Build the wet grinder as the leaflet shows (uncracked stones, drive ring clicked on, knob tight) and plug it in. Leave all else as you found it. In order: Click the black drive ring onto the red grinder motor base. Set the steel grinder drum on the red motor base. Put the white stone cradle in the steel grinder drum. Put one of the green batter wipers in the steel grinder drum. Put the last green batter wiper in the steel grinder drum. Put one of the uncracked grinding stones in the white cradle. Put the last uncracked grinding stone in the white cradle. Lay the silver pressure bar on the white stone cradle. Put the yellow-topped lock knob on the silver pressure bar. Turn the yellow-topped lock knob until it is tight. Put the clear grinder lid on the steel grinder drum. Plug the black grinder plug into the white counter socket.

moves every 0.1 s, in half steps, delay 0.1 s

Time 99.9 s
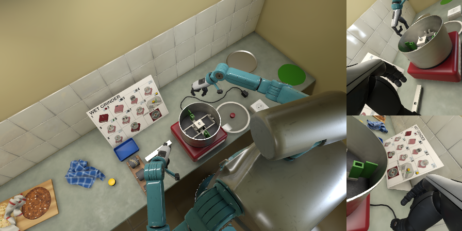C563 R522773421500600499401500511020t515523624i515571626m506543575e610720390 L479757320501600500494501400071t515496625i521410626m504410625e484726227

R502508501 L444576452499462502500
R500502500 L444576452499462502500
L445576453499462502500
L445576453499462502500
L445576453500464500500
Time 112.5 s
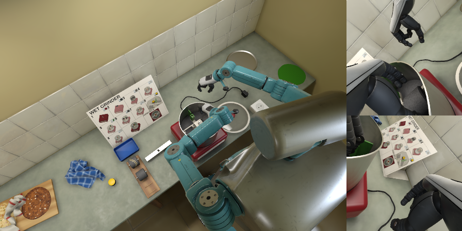C563 R534775431500600500401500516020t515523624i515571626m506543575e616720391 L533769384499600499558500419066t515494625i521413625m504413626e495719313

R549500535 L478430477500496500500t500502500e466476498
R526500519 L455458453500490500500e453492475
L436486433498486499500e442506450
L428498423498484499500e438510437
L428502421500484500500e440508431
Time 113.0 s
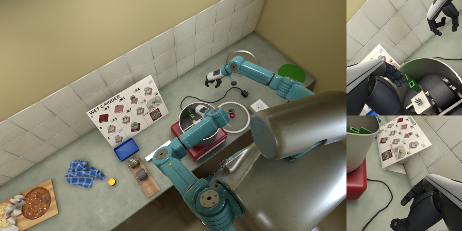C563 R542775437500600500401500516020t515523624i515571626m506543575e622718392 L522757373500600499564500424071t515497625i521410625m504410626e484716309

R500500500 L429502422500484500500e443504428
L429502422500484500500e447498423
L429502422500486500500e450494418
L431502426498486499500e455490419
L446502440498488499500e465488435
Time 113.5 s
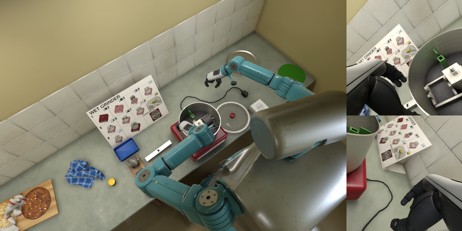C563 R542775437500600500401500516020t515523624i515571626m506543575e622718392 L503757352500600501574500433071t515497625i521410625m504410626e469716288

L462502458499492502500
L481502479499496502500
L495500493
hold
hold
B500500499
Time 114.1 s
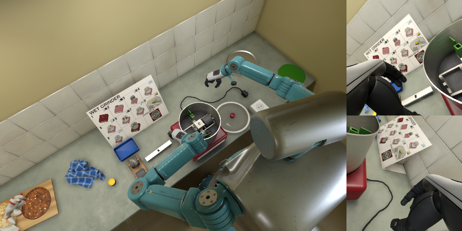C563 R542775437500600500401500516020t515523624i515571626m506543575e622718392 L496757344500600500578500437071t515497625i521410625m504410626e463714277

B499508491
B497522478
B496537463
L492500494 B496548452
B496554447
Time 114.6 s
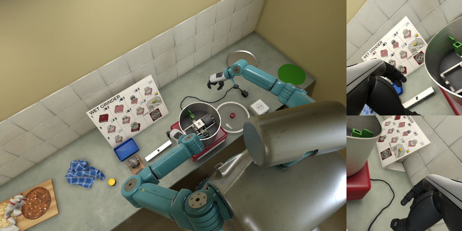C563 R546775432500600500403500524020t515523624i515571626m506543575e622718383 L493757343500600500572500431071t515497625i521410625m504410626e456714279

B496553447
B496547452
B497536463
B498522478
hold
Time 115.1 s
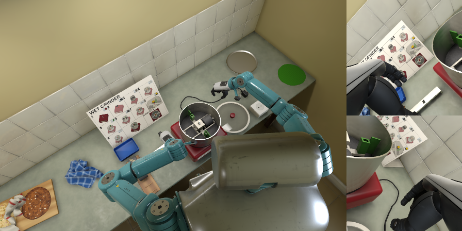C563 R550775419500600500409500541020t515523624i515571626m506543575e617719357 L482757341500600500559500419071t515497625i521410625m504410626e434714285

hold
hold
hold
hold
hold
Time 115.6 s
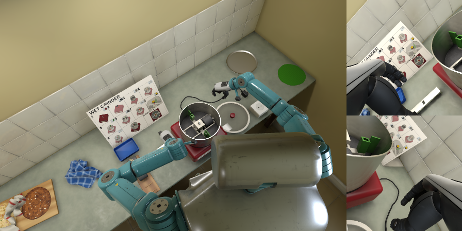C563 R551775419500600500409500541020t515523624i515571626m506543575e616719355 L482757341500600500559500419071t515497625i521410625m504410626e433714285

hold
L482516488
L459536474
L442550463
L434556457
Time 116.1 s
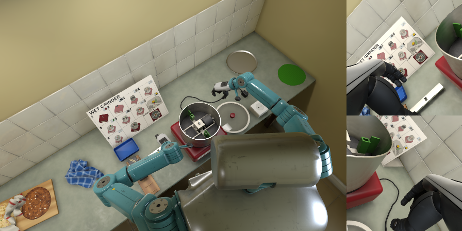C563 R551775419500600500409500541020t515523624i515571626m506543575e616719355 L476762338500600500559500419071t515497625i521410625m504410626e430714280

L431560454
L430562456e468470428
L429560455e474468437
L429560455
L430560456
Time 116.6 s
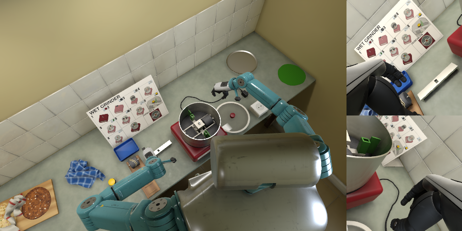C563 R551775419500600500409500541020t515523624i515571626m506543575e616719355 L457778326500600500559500419071t515497625i521410625m504410626e421707260

L432560457
L433558456
L436556458
L447544467
L464530478
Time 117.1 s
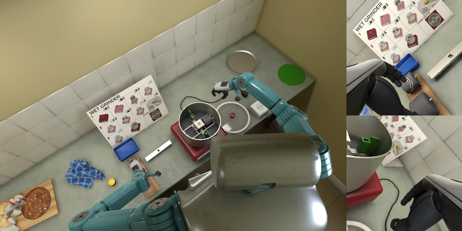C563 R551775419500600500409500541020t515523624i515571626m506543575e616719355 L440794315500600500559500419071t515497625i521410625m504410626e418702248

L482514488
L495504496
hold
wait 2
L511520509
L519538515e514534527
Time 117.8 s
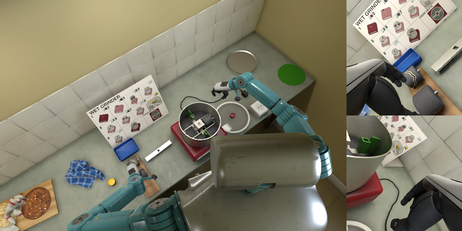C563 R551775419500600500409500541020t515523624i515571626m506543575e616719355 L436797312500600500559500419071t515497625i521410625m504410626e418702246

L516540513e515532525
L505534507e513524516
L502534501e511522512
L501534498
L500534500
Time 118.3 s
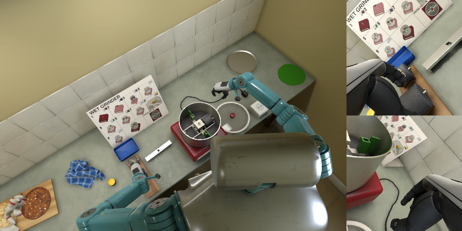C563 R551775419500600500409500541020t515523624i515571626m506543575e616718355 L439807315500600500559500419071t515497625i521410625m504410626e422709251

L500530500
L502520501500498500500
hold
hold
Lt500498500i500503500m500503500
